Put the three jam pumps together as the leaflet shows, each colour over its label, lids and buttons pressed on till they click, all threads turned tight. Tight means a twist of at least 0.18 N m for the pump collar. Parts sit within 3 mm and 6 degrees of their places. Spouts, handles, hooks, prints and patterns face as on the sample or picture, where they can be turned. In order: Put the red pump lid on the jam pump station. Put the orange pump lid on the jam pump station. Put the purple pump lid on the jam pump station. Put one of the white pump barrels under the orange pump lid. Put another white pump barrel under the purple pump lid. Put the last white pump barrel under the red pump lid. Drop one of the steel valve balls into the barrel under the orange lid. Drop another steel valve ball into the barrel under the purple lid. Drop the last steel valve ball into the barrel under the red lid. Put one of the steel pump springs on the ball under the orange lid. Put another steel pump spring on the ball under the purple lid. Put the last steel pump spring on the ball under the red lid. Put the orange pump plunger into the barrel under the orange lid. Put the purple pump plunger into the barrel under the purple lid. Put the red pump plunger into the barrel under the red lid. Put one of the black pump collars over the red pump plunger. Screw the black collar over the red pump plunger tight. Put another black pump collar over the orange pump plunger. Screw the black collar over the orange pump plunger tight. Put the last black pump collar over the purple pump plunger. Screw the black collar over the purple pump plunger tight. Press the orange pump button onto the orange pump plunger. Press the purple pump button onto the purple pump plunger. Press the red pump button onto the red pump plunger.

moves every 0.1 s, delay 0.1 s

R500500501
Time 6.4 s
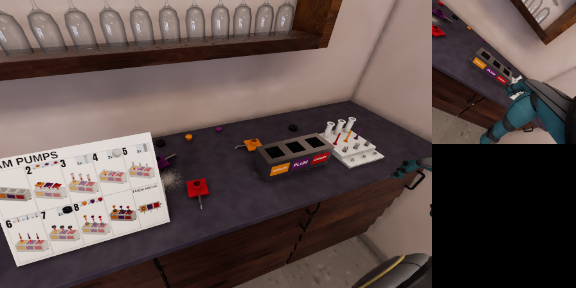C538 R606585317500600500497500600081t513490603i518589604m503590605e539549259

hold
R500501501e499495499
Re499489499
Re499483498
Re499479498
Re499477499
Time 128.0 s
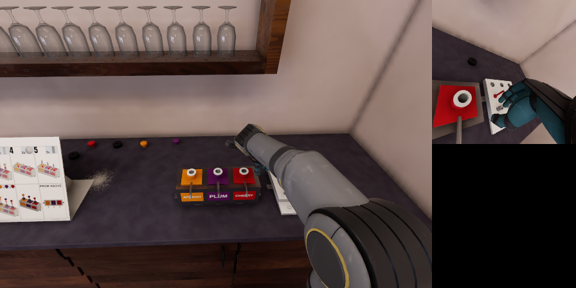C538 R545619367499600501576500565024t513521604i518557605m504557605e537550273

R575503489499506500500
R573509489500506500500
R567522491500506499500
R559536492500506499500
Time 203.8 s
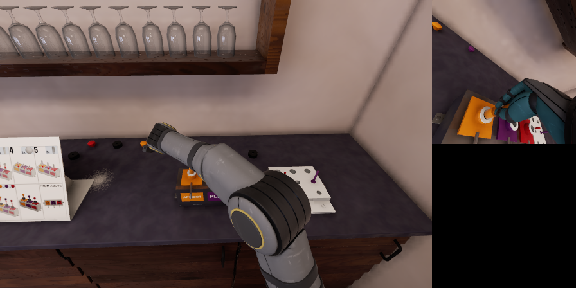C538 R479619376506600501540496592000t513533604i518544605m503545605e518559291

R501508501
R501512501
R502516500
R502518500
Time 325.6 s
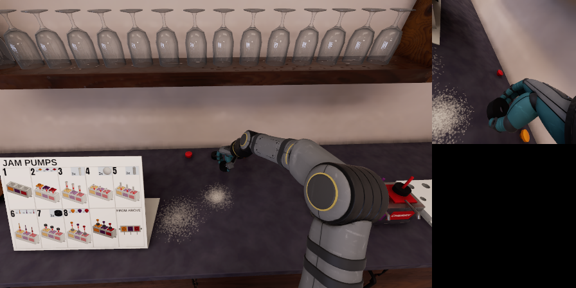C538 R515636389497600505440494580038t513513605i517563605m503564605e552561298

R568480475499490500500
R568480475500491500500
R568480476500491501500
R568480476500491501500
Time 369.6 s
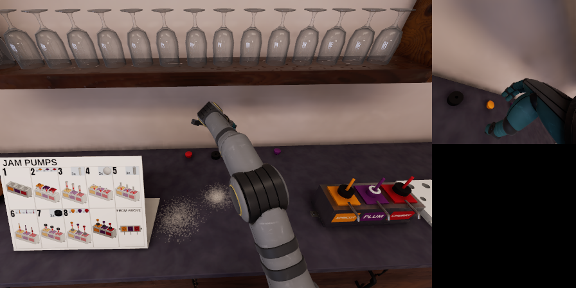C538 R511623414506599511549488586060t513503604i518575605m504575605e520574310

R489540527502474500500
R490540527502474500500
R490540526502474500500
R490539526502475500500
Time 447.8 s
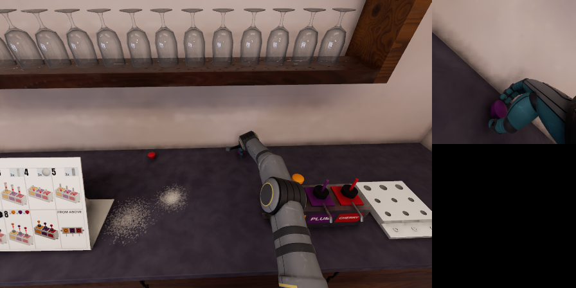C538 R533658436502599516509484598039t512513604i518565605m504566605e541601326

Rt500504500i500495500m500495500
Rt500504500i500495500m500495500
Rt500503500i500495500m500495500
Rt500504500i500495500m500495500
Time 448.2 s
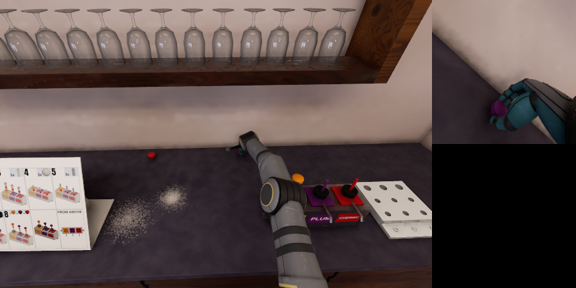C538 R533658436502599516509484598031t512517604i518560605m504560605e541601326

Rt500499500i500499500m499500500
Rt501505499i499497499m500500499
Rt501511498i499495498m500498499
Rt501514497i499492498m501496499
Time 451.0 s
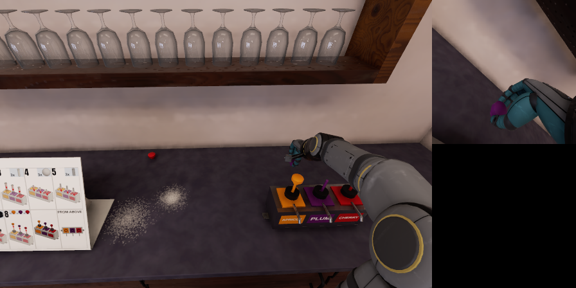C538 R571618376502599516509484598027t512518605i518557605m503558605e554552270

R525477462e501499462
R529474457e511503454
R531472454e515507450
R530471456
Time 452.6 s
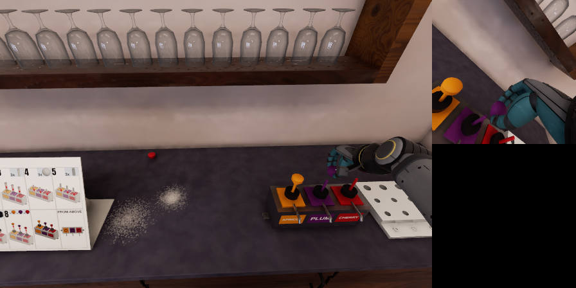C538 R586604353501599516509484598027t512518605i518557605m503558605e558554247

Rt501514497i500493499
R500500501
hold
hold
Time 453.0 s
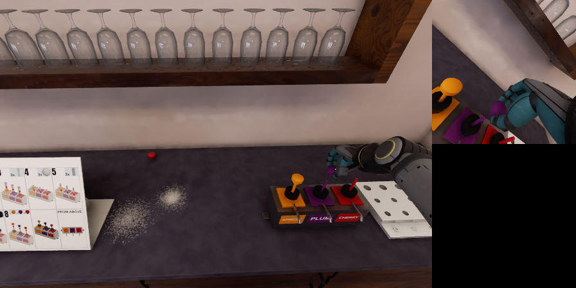C538 R586604353501599516509484598027t512518605i518558606m503559605e558554247

hold
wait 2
R500506502499500501500
R500512503
R500517503498500501500
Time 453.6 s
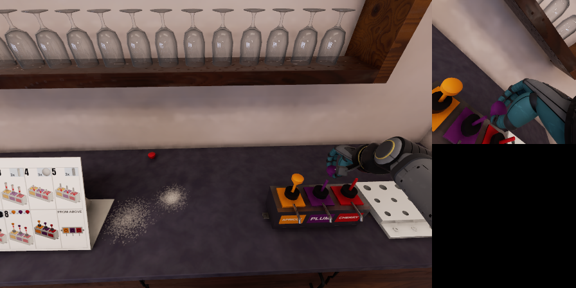C538 R586605353501599515509485598027t512518605i518558606m503559605e558554248

R500517502
R500515501
R500512501
R501509501
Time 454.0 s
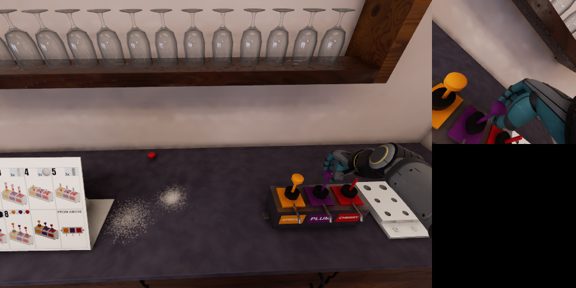C538 R586610353500599514509486599027t512518605i518558606m503559605e559554249

R500507501
R500504501
hold
hold
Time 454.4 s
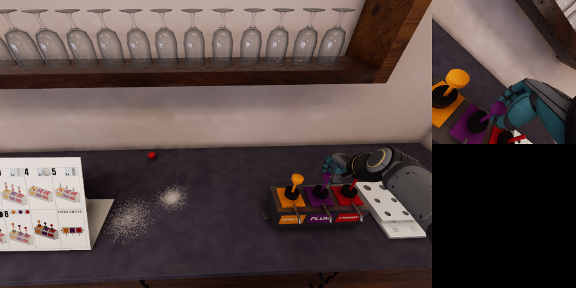C538 R586612353500599514509486599027t512518605i518558606m503559605e559554249

hold
Rt501517495i499490497m500495498
R500501501t503526491i499484494m500491497
R500503501t503531488i499481493m501490496
R500506501t504532487i499479492m501488496
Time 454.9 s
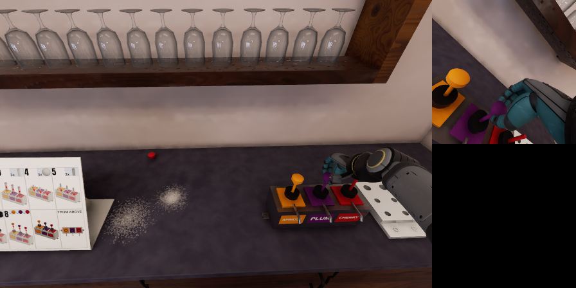C538 R586612353500599514509486599026t512520604i518557605m503559605e559554249

R500509501
R500510501m500487496
R500511501
R500513501
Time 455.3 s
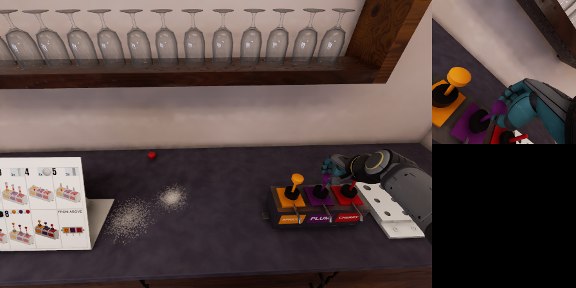C538 R586614354500599515509486599025t512520604i519557605m503559605e560554250

R501513501
R500513501
R500513501
hold
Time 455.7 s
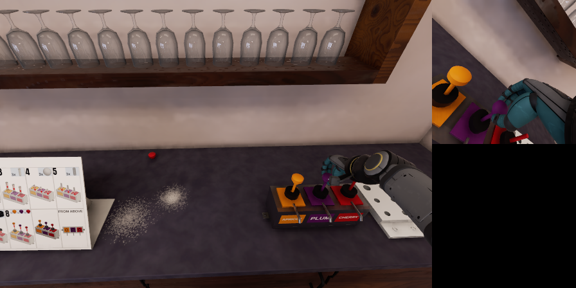C538 R586614354501599515509485598025t512521604i519558605m503559605e560554251

hold
R500509500
R500506500
R500503500
R500502501t502523493i498483495m501490497
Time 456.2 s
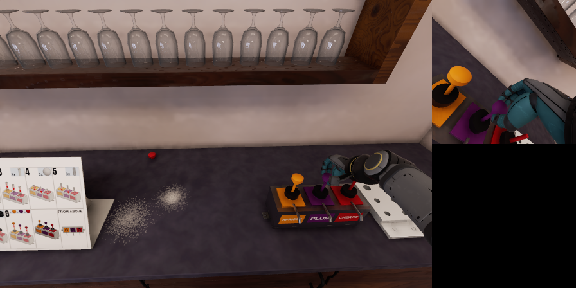C538 R586614354501599514509486599025t512521604i519558605m503559605e560554250

R500502501t501508498i499494499m500497499
Rt500499500i500501500m500501500
Ri501501500
Rt500499500i501502500m500502500
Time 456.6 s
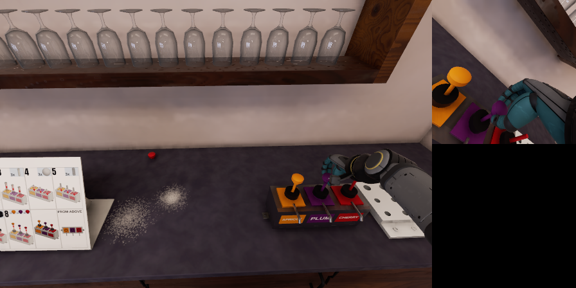C538 R586614354500599514509486599029t512518604i519559605m503560605e560554250

Rt500499500i500502500m500502500
Rt500494500i500505500m500506500
Rt500490500i499509500m500509500
Rt500492501i499507500m501506500
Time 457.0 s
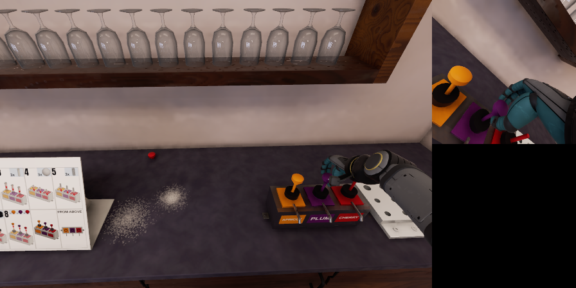C538 R586614354500599514509486599039t512513604i519564606m503566605e560554250

Rt501496501
hold
hold
Rt500501500
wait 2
R501492501
R501485501
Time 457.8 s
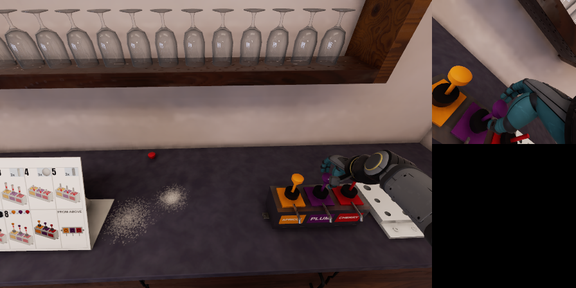C538 R586614354500599514509486599046t513510605i518568605m504569605e560554250

R501481501
R500483500
R500488500
hold
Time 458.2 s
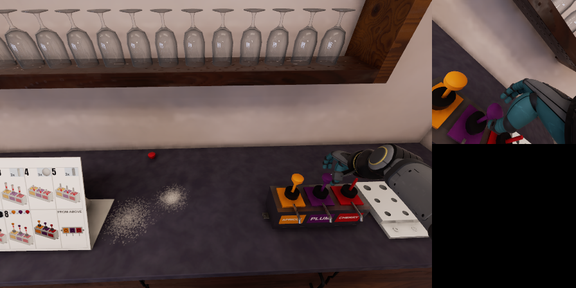C538 R586609354500599514509486599046t513510605i518568605m504569605e559554249

hold
hold
hold
R496492504t500499500i500501500m500501500e495497503
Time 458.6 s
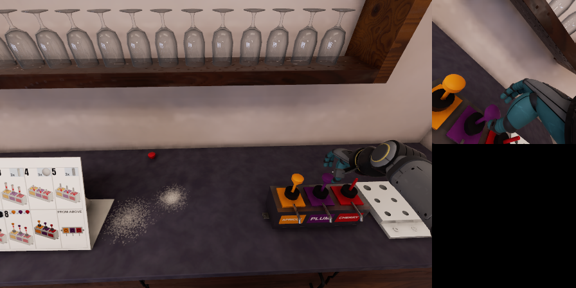C538 R586608353500599514509486599046t513510605i518568605m504569605e559554249

R489484508e492496505
R474481515500499500500e491496507
R458484521500498500500e495497508
R446494527e495497513
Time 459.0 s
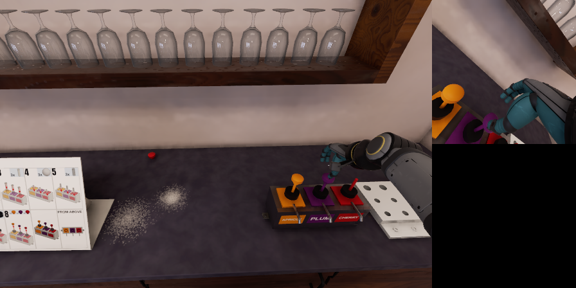C538 R580603357500599514508486599047t513509605i518569605m504570605e557553250

R441505532501498500500e494495520
R447520538501498500500e488493532
R457532541501497500500e480492543
R471535537e477494544
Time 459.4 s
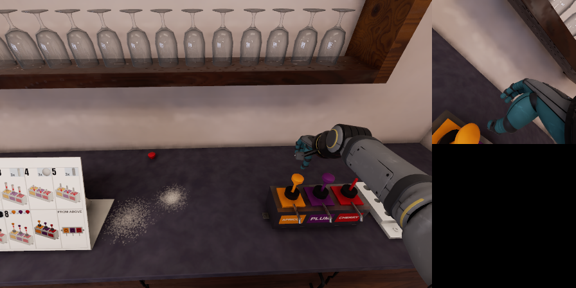C538 R563607368500599514506486599048t513509605i518569605m504570605e554551259

R483532531e480497538
R491526525e491500530
R494523522
R494527526501499499500
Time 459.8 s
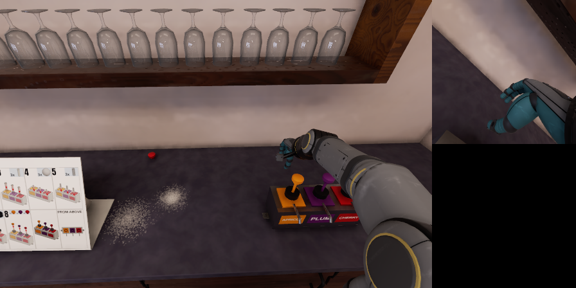C538 R559616377500599515505485599048t513509605i518569605m504570605e550551270

R492537532501498499500
R489545537
R488547538
R488542533500498499500
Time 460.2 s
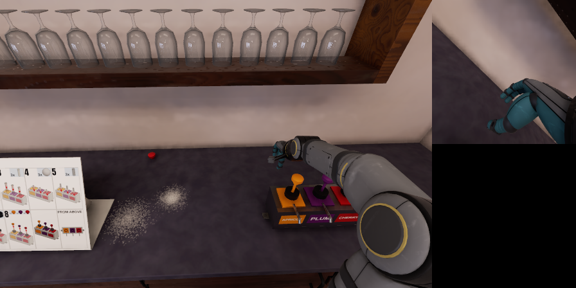C538 R556628387500599515504485599048t513509605i518569605m504570605e556555282

R491531525
R494521516
hold
R499505504
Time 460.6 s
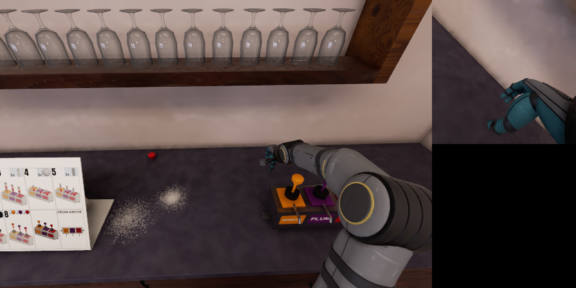C538 R554636393500599515502485599048t513509605i518569605m504570605e556558291

hold
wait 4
R500499500
R500499499
hold
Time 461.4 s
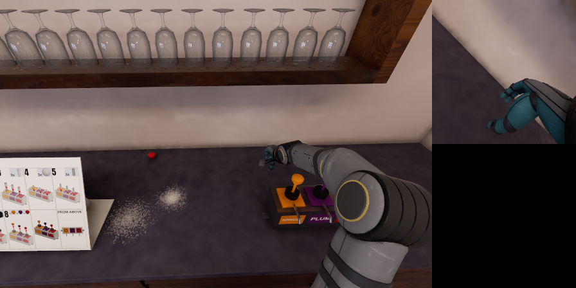C538 R554637394501599516502484599048t513509605i518569605m504570605e556558291

hold
hold
hold
B500505500
B500513500
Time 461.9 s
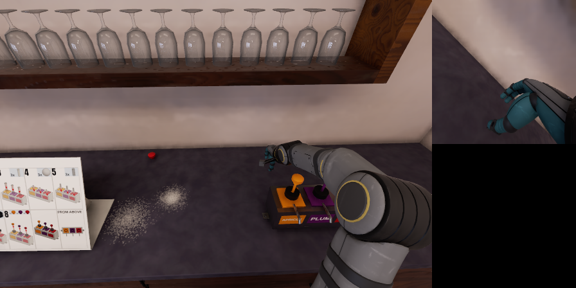C538 R553637394500599516502484599048t513509605i518569605m504570605e555558291

B500524500
B500535500
B500545500
B500553500
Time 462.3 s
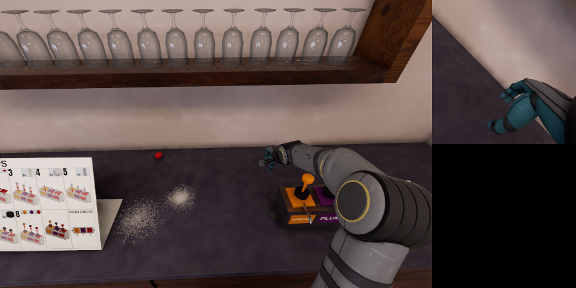C538 R553637394500599516502484599048t513509605i518569605m504570605e555558291

B500559500
B500565500
B500569500
B500572500
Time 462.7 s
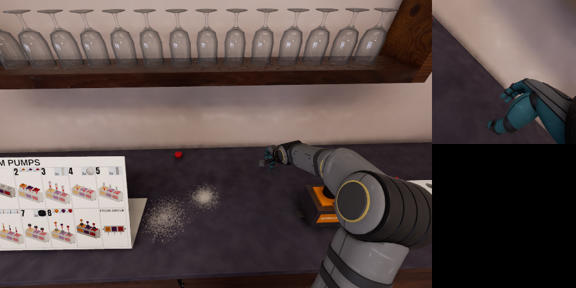C538 R554637394500599516502484599048t513509605i518569605m504570605e556558291

B500572500
B500571500
B500568500
B500564500
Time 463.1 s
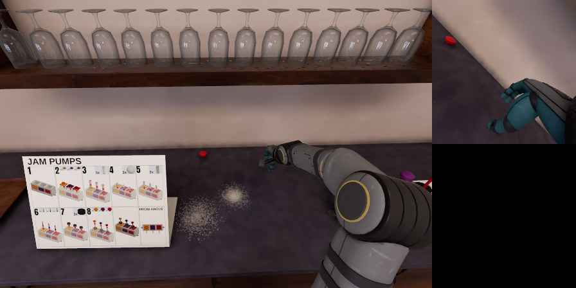C538 R554637394501599516502484599048t513509605i518569605m504570605e556558291

B500558500
B500550499
B500541499
B500532500
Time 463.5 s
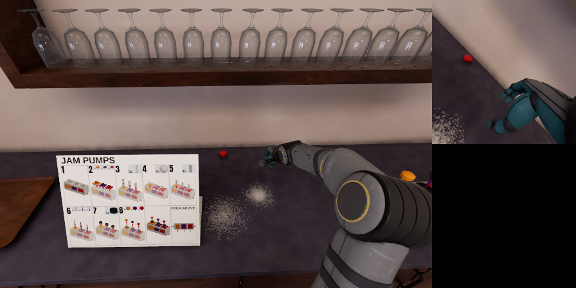C538 R554637394501599516502484599048t513509605i518569605m504570605e557558291

B500522501
B500511500
hold
hold
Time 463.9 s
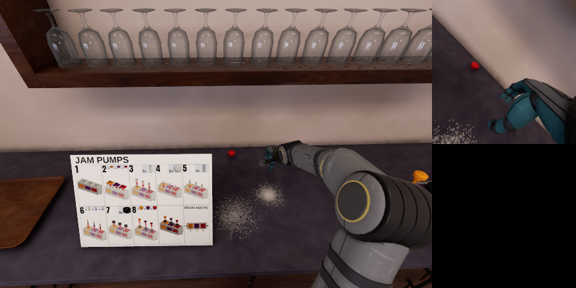C538 R554637394501599516502484599048t513509605i518569605m504570605e556558291

hold
hold
hold
hold
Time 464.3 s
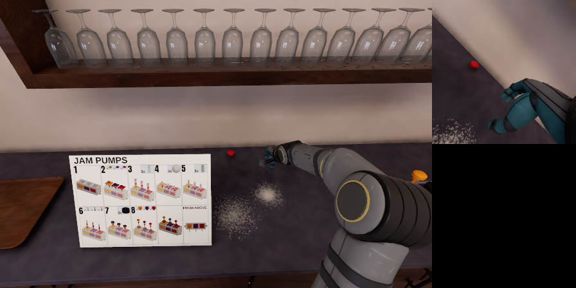C538 R554637394501599516502484599048t513509605i518569605m504570605e556558291

R495502507
R489504514
R479507526
R471510535
R465512543
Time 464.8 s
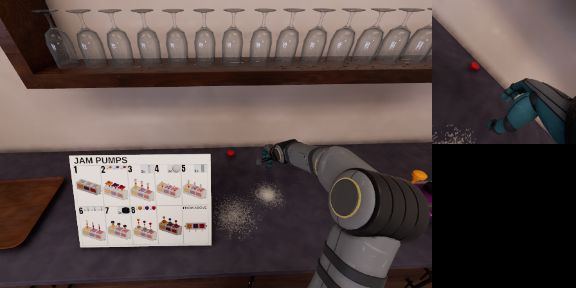C538 R550638398500599515502485599048t513509605i518569605m504570605e553561297

R461514547
R459514549
R459514550
R459514550
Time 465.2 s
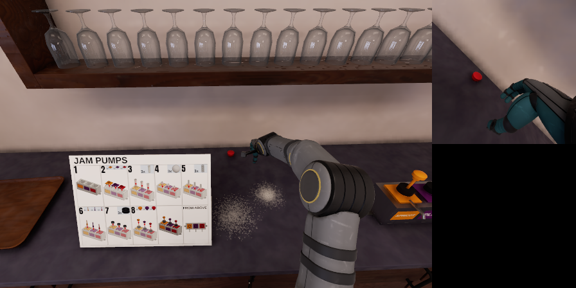C538 R538642413500599515502485599048t513509605i518569605m504570605e547570310

R460513548
R464512543
R470510537
R478508528
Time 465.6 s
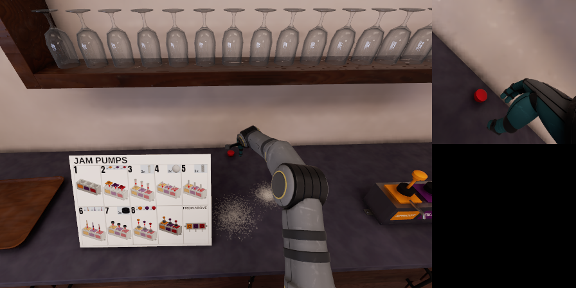C538 R526646427501599515502485599048t513509605i518569605m504570605e540585321

R485505519
R492503511
hold
hold
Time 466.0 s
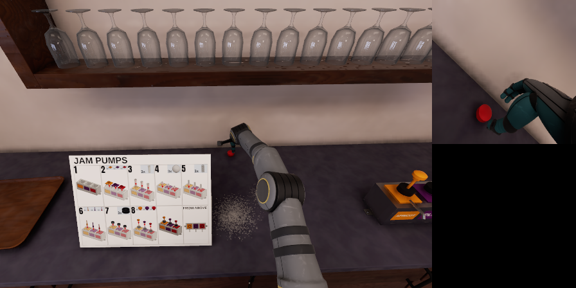C538 R521648434501599515502485599048t513509605i518569605m504570605e537594324

hold
hold
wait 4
R501499499
hold
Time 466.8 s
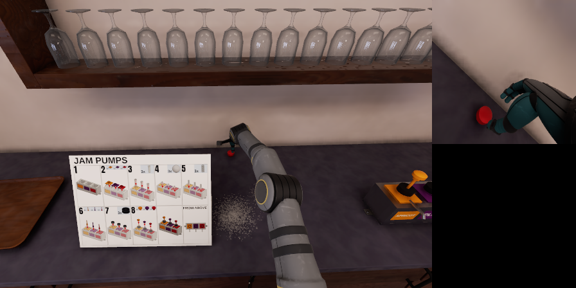C538 R521648434501599516502484599048t513509605i518569605m504570605e536594324

hold
R501499500
hold
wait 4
R499506500
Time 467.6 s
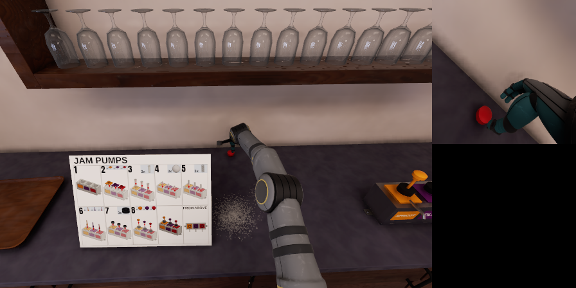C538 R521648434501599516502484599048t513509605i518569605m504570605e537594324

R497514501
R496522501
R496526501
R497524501
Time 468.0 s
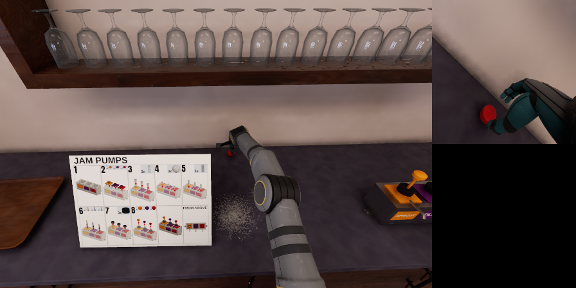C538 R520654434501599515502485599048t513509605i518569605m504570605e536597325

R499519500
R500512500
hold
hold
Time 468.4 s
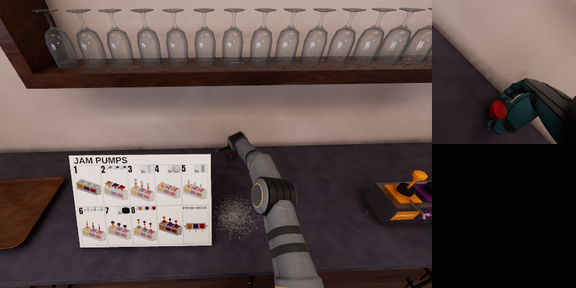C538 R520659434501599515502484599048t513509605i518569605m504570605e535599326

Rt500502500i500497500m500497500
Rt500504500i500495500m500495500
Rt500505500m500495500
Rt500505500i500495500m500495500
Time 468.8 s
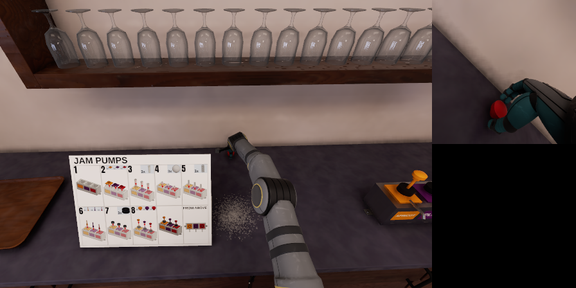C538 R520659434501599516502484599041t513512605i518565605m504566605e535599326

Rt500504500i500495500m500495500
Rt500504500i500495500m500495500
Rt500504500i500494500m500495500
Rt500505500i500494500m500495500
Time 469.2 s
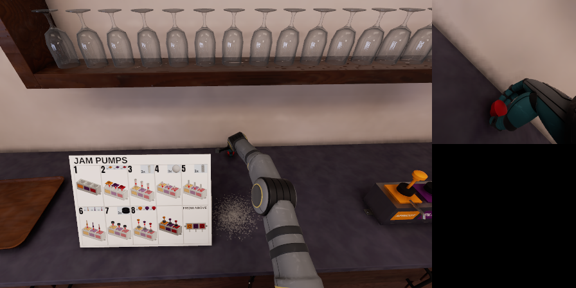C538 R520659434501599516502484599031t513516605i518560606m504560605e535599326

Rt500500499i500499500m500495500
Rt500504499i500497499m500499499
Rt500510498i499495498m500499499
Rt501516497i499492498m500498499
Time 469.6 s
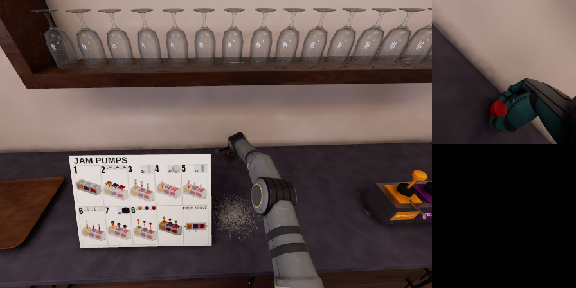C538 R520659434501599516502484599029t513516604i518558605m504558605e535599326

Ri499492498m500496499
Ri500491498
Rm500495498
hold
hold
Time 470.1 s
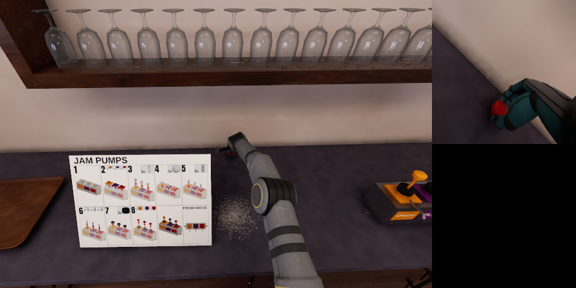C538 R520659434501599516502484599027t513518604i518558605m503558605e535599326

R501489499
R503479497
R513470487500502500500
R524466475500505500500
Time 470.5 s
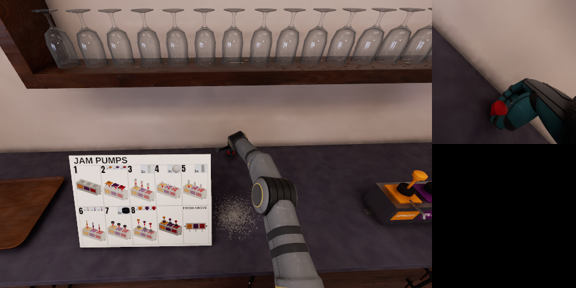C538 R520655434501599516502484599027t513518604i518557605m503558605e536595325

R536466464500507500500
R542466456500509500500
R546467453500509500500
R547468451499510500500
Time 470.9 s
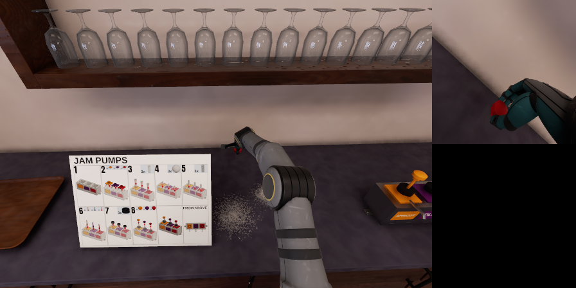C538 R530645424502599516509484598027t513518604i518557605m503558605e539575315

R547468451499510500500e514455456
R547469452499510500500
R546468452499509500500
R546468452499509500500
